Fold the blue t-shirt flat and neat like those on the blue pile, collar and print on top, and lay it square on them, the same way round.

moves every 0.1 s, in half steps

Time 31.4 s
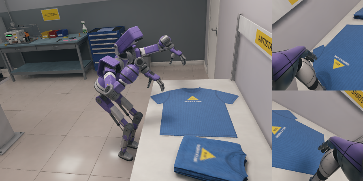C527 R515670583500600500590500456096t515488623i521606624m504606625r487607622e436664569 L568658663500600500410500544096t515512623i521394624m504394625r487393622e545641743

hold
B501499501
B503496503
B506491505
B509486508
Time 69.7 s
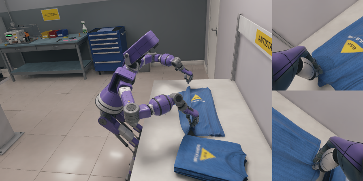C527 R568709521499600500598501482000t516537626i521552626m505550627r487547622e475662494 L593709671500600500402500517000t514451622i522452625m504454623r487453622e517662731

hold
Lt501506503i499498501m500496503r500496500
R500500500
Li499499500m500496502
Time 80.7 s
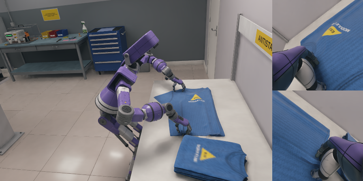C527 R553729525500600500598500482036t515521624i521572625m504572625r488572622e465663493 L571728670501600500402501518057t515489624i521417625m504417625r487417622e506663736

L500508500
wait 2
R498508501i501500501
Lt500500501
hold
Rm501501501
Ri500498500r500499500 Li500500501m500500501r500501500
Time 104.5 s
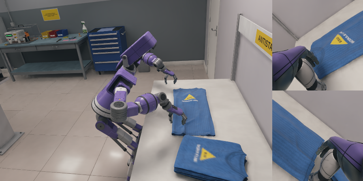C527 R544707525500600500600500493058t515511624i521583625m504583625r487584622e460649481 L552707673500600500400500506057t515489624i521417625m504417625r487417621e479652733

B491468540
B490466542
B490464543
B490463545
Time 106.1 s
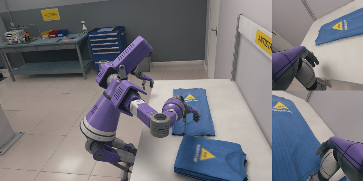C527 R565707525500600500591500542058t515511624i521583625m504583625r487584622e513649445 L500707657500600500410500457057t515489624i521417625m504417625r487417621e407652674

B496486518
B497490513
B498494508
hold
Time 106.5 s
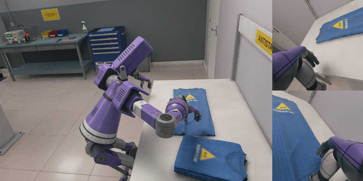C527 R567707525500600500589500546058t515511624i521583625m504583625r487584622e518649443 L496707655500600500412500453057t515489624i521417625m504417625r487417621e403652668

hold
hold
hold
R500502500501502502500
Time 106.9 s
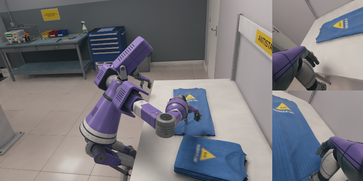C527 R567707525500600500589500546058t515511624i521583625m504583625r487584622e518649443 L496707655500600500412500453057t515489624i521417625m504417625r487417621e403652668

R502506501504506507500
R501510502509510513500
R501512502512512516500
R503516505515516521500
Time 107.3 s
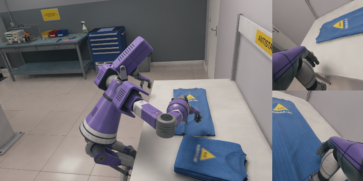C527 R567709526491599507591505540058t515511624i521583625m504583625r487584622e519650444 L496707655500600500412500453057t515489624i521417625m504417625r487417621e403652668

R505518506517520526500
R506518508521526529500
R508516509524530532500
R512516510527534535500
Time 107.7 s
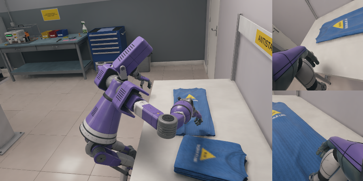C527 R567712528473593525595521525058t515511624i521583625m504583625r487584622e520652445 L496707655500600500412500453057t515489624i521417625m504417625r487417621e403652668

R517514513530540538500
R522510517534544541500
R530506519537546544500
R537500523543548544500
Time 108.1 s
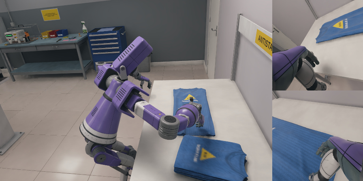C527 R572714533460571558588548503058t515511624i521583625m504583625r487584622e522655446 L496707655500600500412500453057t515489624i521417625m504417625r487417621e403652668

R543490531548548541500
R551480540553550541500
R559468549558548538500
R566456559563546535500
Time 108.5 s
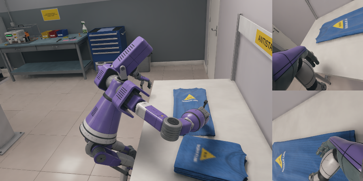C527 R583708543472528592568573499058t515511624i521583625m504583625r487584622e526661449 L496707655500600500412500453057t515489624i521417625m504417625r487417621e403652668

R570446567566544532500
R577436571571546529500e527548537
R577434571567546526500e529542542
R578436573565548528500e535542552
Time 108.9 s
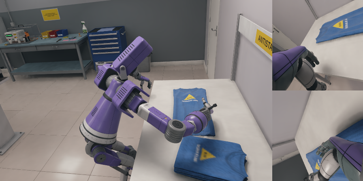C527 R601692559505474596552583520058t515511624i521583625m504583625r487584622e532671458 L496707655500600500412500453057t515489624i521417625m504417625r487417621e403652668

R571450569558548530500e538538561
R563466569548546535500e538534568
R551490574535542544500e538528576
R536510582527540550500e540522585
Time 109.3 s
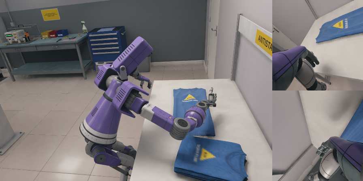C527 R618684573546449573539585535058t515511624i521583625m504583625r487584622e540679472 L496707655500600500412500453057t515489624i521417625m504417625r487417621e403652668

R516534588515534556500e537516588
R490550591501526559500e533506587
R463558597491518564500e532498591
R441562595484512568500e527492591
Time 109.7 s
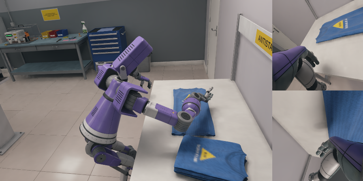C527 R618695592577475558506594533058t515511624i521583625m504583625r487584622e547681492 L496707655500600500412500453057t515489624i521417625m504417625r487417621e403652668

R423562590481508572500
R419550570483512572500
R423538548488524582500
R450518521501546588500e508478573
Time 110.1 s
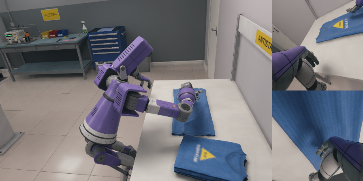C527 R601709607583528549456586525058t515511624i521583625m504583625r487584622e551678511 L496707655500600500412500453057t515489624i521417625m504417625r487417621e403652668

R484500499514568586500e505480554
R512492481522578575500
R525494472523576563500
R529494471521572554500
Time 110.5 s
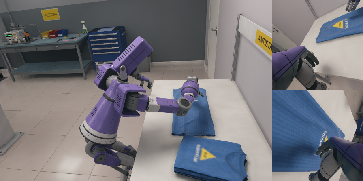C527 R600710603570570513440547565058t515511624i521583625m504583625r487584622e551675519 L496707655500600500412500453057t515489624i521417625m504417625r487417621e403652668

R529496471521570550500
R525498472517566547500
R523500473516560544500
R519498478517554541500
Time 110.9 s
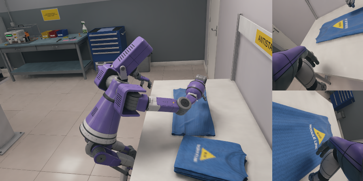C527 R605710597541591496469518593058t515511624i521583625m504583625r487584622e551675520 L496707655500600500412500453057t515489624i521417625m504417625r487417621e403652668

R516500482514550536500
R513500483513544533500
R510500486512538529500
R507502490509532526500
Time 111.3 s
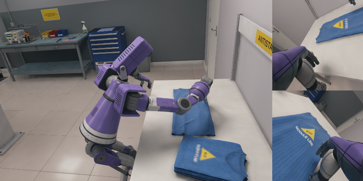C527 R607710593514599497500503600058t515511624i521583625m504583625r487584622e551675520 L496707655500600500412500453057t515489624i521417625m504417625r487417621e403652668

R507502492506524521500
R506500493506518516500
R504500495503512509500
R501500498502508507500
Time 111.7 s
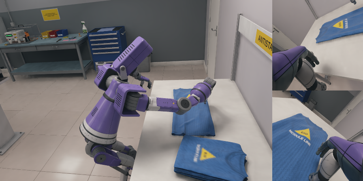C527 R607711592501600500515500599058t515511624i521583625m504583625r487584622e551675520 L496707655500600500412500453057t515489624i521417625m504417625r487417621e403652668

hold
hold
hold
Rt500497500i500502500m500503500r500502500 L517498486500496500500t500503500i500497500m500498500r500497500
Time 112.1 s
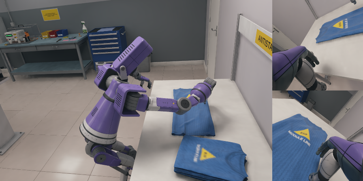C527 R607711592500600500516500599058t515511624i521583625m504583625r487584622e551675520 L496707655500600500412500453058t515489624i521417625m504417625r487417621e403652668

R501502498 L536496471500492500500
R502506499 L552496459500490500500
R502506501 L557498454500490500500
R499506502 L561498449500488500500
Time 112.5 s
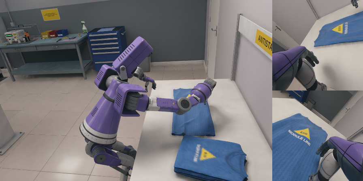C527 R607712592500600500516500599063t515508624i521585625m504586625r487585622e551675520 L508706645500600499416500446062t515492624i521414625m504415625r487414621e419665671

R500506500 L566498445502486501500
R501508498 L571498442502484501500e632550483
R501508498 L575498437500482500500e634538471
R500508500 L573498436500480500500e631532458
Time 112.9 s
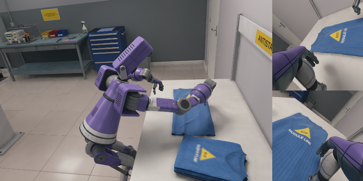C527 R607713591500600500516500599063t515508624i521585625m504586625r487585622e551675520 L524706632500600499424500435062t515492624i521414625m504415625r487414621e448677668

R500510500 L571500436500480500500e620512454
R498510499 L571504436500480500500e613484456
R500508500501500498500 L568504439502478501500e604464458
R500510500 L560506445502478501500e590462456
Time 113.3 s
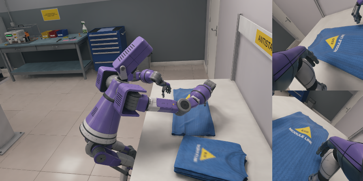C527 R607715591500600500516500599063t515508624i521585625m504586625r487585622e551676520 L539706618499600500436500424062t515492624i521414625m504415625r487414621e473675658

R500508500 L558508446501478498500e579464450
R500510500 L552512451501478498500e569466450
R500510500 L546514457500478500500e561468449
R500510500 L539516461498478499500e552474451
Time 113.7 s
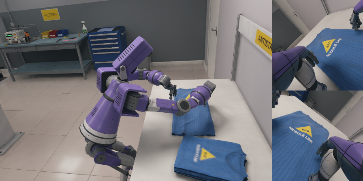C527 R607718591500600500516500599063t515508624i521585625m504586625r487585622e550677520 L550709608499600500450500414062t515492624i521414625m504415625r487414621e489667646

R500508500 L534518464499478498500e543480452
R500510500 L529520471501478498500e536484454
R501510498 L523520478500480500500e528486462
R500508500 L518522482500480500500e525486466
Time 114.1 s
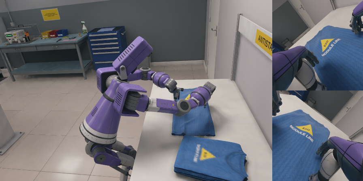C527 R607720591500600500516500599063t515508624i521585625m504586625r487585622e550678520 L556714602500600500465500406062t515492624i521414625m504415625r487414621e498663636

R500506500 L513522485500482500500e519488470
R500506500 L510522488500484500500e514494475
R500506500 L507520492500486500500e510498480
R499506502 L504518495500488500500e509500484
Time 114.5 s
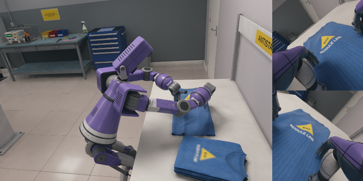C527 R607721591500600500516500599063t515508624i521585625m504586625r487585622e550679521 L558719600500600500477500403062t515492624i521414625m504415625r487414621e501662630

R500504500 L503518497501488498500e506500487
R500504500 L502516499501490498500e506498487
L500512500500492500500e505496491
L500508500
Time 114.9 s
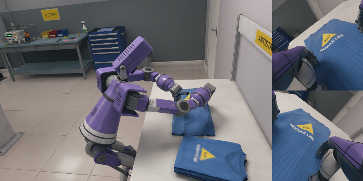C527 R607722591500600500516500599063t515508624i521585625m504586625r487585622e550679521 L558722600500600500484500401062t515492624i521414625m504415625r487414621e503661628

hold
hold
hold
R500508500 L502506499
R498514499 L504512499
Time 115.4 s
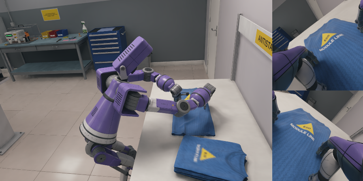C527 R607723591500600500516500599063t515508624i521585625m504586625r487585622e549679521 L559723599500600500484500401062t515492624i521414625m504415625r487414621e503662627

R498518501 L506516500
R498516501 L506514500
R498510501 L502508499
hold
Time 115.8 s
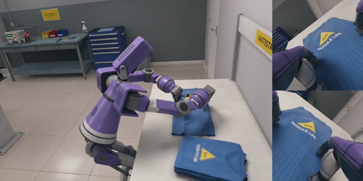C527 R607726592500600500516500599063t515508624i521585625m504586625r487585622e549681521 L560725599500600500484500401062t515492624i521414625m504415625r487414621e503663626

L500500500
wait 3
R500502500 L500502500
R500506500 L500506500
R500508500 L500508500
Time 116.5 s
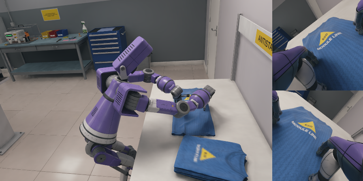C527 R607726592500600500516500599063t515508624i521585625m504586625r487585622e549681521 L560726599500600500484500401062t515492624i521414625m504415625r487414621e503664626

R500508500 L500508500
R500508500 L500508500
R500508500 L500506500
R500508500 L500506500
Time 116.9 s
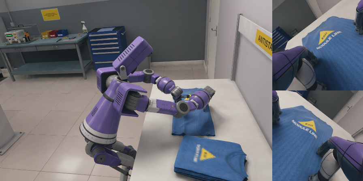C527 R607728592500600500516500599063t515508624i521585625m504586625r487585622e548681521 L560728599500600500484500401062t515492624i521414625m504415625r487414621e503664626

R500508500 L500508500
R500510500 L500508500
Rt500501500 L500508500m500499500
Rm500500501
L500506500498500501500i500501501m501499501
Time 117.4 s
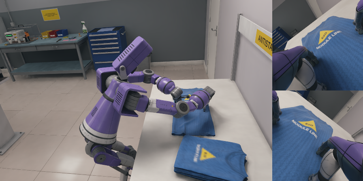C527 R607728592501600500516499599063t515507624i521585625m504586625r487585622e548682522 L560728599500600501484501401063t515492624i521414625m504415625r487414621e503665625

Lt501500500
Ri500501501
Rt500503501i500498501m500498501r500499500 Lt500498500m500501501r501502501
R501510498t500506500i500495500m500495500r500495500 L500508500500500500500t500495500i500503500m500505500r500505500
Ri500496500
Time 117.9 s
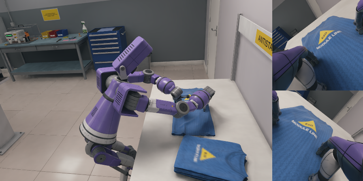C527 R607728592501600501516499599060t515508625i521583626m504584626r487584622e548682522 L560728599500600500484501401061t515491624i521415626m504416625r488416622e503665625

Ri500496500m500495500r500495500 L501508498500500500500t500495500m500505500r500505500
Rt500505500i500495500m500495500r500495500 L501506498t500495500i500504500m500505500r500505500
Rt500505500m500495500r500495500 Lm500505500r500505500
Rt500505500i500495500m500495500r500494500 L500508500t500495500i500504500m500505500r500505500
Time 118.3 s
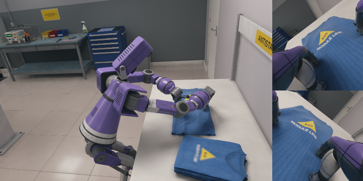C527 R607728592501600501516499599051t515512624i521578626m504579625r487577622e548682522 L560728599501600501484501401053t515487624i521419626m504421625r487422621e503665625

R501512498t500505500i500494500m500495500r500494500 Li500505500m500505500r500505500
Rt500505500i500494500m500495500r500494500 Lt500495500m500505500r500505500
Rt500505500i500494500m500495500r500494500 Li500506500m500505500r500505500
Rt500505500i500494500m500495500r500494500 Lt501495500i500506500m500505500r500505500
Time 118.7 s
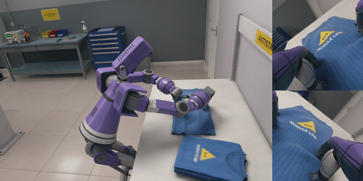C527 R607728592501600501516499599043t515515624i521572626m504573625r487570622e548682522 L560728599501600501484501401045t514485624i521423626m504426625r487428622e503665625

Rt500505500i500494500m500495500r500494500 Lt501495500i500506500m500505500r500505500
Rt500505500i500493500m500495500r500494500 Lt500495500i500507500m500505500r500505500
Rt500506500i500493499m500495500r500494500 Lt500495500i500507500m500505500r500505500
Rt500506500i500493499m500495500r500494499 Lt500495500i500507499m500505500r500505500
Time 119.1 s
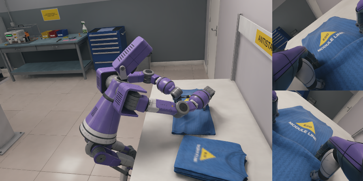C527 R607728592501600501516499599033t514518624i521565626m504567625r487562622e548682522 L560728599501600501484501401035t515481625i521431626m504432625r488434622e503665625

Rt501506500i500494500m500495500r500494499 Lt500494500i500507499m500505500r500505500
Rt501507500i500495500m500496500r500494500 Lt501494500i500506500m500505500r500505500
Rt501508500i500495500m500496500r500495500 Lt501493500i500505500m500504500r500505500
Rt500508499i500494499m500495500r500495500 Lt501493500i500505500m500504500r500505500
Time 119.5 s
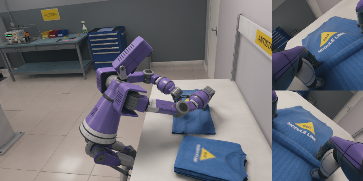C527 R607728592501600500516499599023t515522625i521560626m504561625r487555622e548681522 L560728599501600501484501401024t515477625i521437626m504439625r488441622e503665625

Rt500509499i500494499r500494500 Lt500492499i500506499m500504500r500505500
Rt500508500i500495500m500496501r500495500 Lt500492500i500506500m500504501r500505500
Rt500507500i500496500m500496500r500495500 Lt500493500i500505500m500504501r500506500
Rt500503500i500495500m500495500 Lt501493500i500505500m500505500r500506500
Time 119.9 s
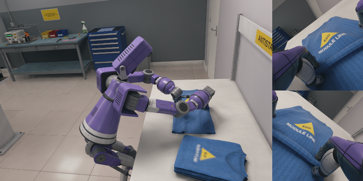C527 R607728592501600500516499599012t514528625i521554626m504556625r487549622e548681522 L560728599501600501484501401012t514471625i521443626m504444626r487447622e503665625

Ri500494499m500495500 Lt501491499i500506500m500506500r500506500
Ri500494499m500495500 Lt500495499i500507500m500505500
Rm500494500 Li500508499m500506500r500503499
Rt501512498m500498499 Lt501488497i499507498m500503499
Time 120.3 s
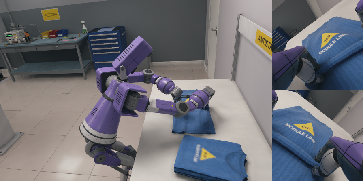C527 R607728592501600500516499599009t514526625i522550625m504551626r487548622e548681522 L560728599501600501484501401007t514471626i522448626m504449626r487452622e503665625

Rt503529490i498487494m501493496 Lt503470490i498515494m501507496
Rt505544480i497478489m501489493 Lt506455479i497523488m501510493
Rt507548475i496474486m502487493 Lt507451473i496527485m501513492
Lt507451473m501514492
